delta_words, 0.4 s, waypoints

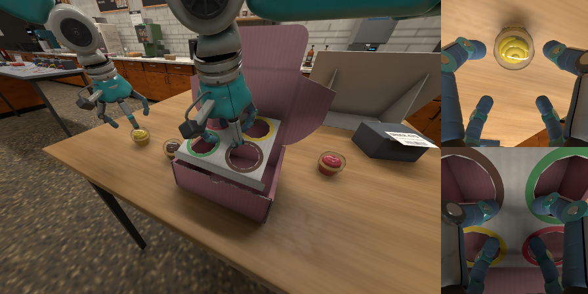R 17 152 262, 14 93 34, -33 -28 90, 48, tips 0 -29 122, 31 0 123, 0 32 124, -33 0 123. L -271 187 411, 2 97 25, -77 17 -61, 74, tips 0 44 123, 43 0 123, 0 -43 123, -43 0 123. Base. Head 5 36. Camera 1151, 0 58 81, 100 0 0

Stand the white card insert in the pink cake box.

R right 6 down 48 away 6 tipnear 7 cw 1 tipleft 2 close 15t500522490i467500483m500464482r535500483 L right 0 tipaway 0t500500500i500500500m500500500r500500500 B500500500
